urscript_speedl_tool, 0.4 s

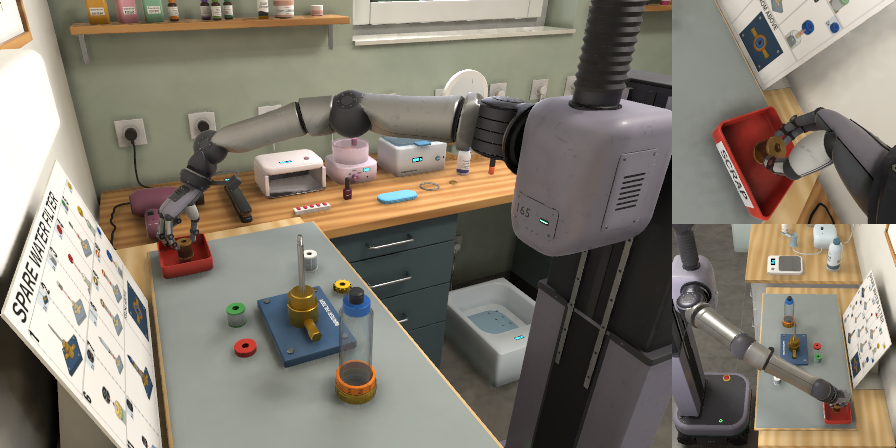R -320 472 869, 1 100 0, -74 0 -67, 25, tips 12 19 104, 20 56 106, 5 57 105, -9 36 47. Base. Camera 533, 0 45 89, 100 1 0

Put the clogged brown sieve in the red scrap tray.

speedl(in_tool([0.000, 0.000, 0.002, 0.00, 0.00, 0.00]), a=5)
rq_move(221)
set_thumb([0.000, 0.000, 0.000])
set_index([0.000, 0.000, 0.000])
set_middle([0.000, 0.000, 0.000])
set_ring([0.000, 0.000, 0.000])
set_base([0.000, 0.000, 0.000])
